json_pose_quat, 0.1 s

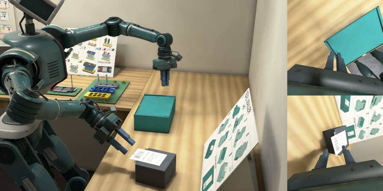R 457 -311 98, 78 -26 -57, 54 -19 82, 43. L 581 207 148, 4 -13 -99, -79 -61 5, 10. Base. Camera 599 -1464 779, -7 92 -38, 100 7 0
{"right": {"position": [0.457, -0.311, 0.098], "rotation": [0.375, 0.722, 0.514, 0.271], "gripper": 0.043}, "left": {"position": [0.581, 0.207, 0.148], "rotation": [0.050, 0.896, -0.438, 0.045], "gripper": 0.010}, "base": [0.000, 0.000, 0.000]}

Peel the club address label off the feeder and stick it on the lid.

{"right": {"position": [0.461, -0.313, 0.095]}}
